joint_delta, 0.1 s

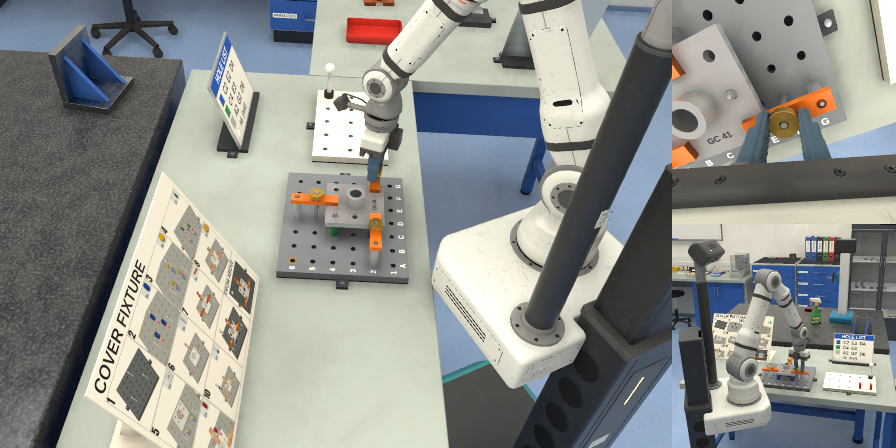R joints -32 21 130 0 29 167, 394 206 946, 0 0 -100, 70 -72 0, 27. Torso joints 543. Base. Camera -497 773 1816, 63 -34 -70, -44 -90 4

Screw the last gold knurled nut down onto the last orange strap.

R500501498500501490515 B500500500
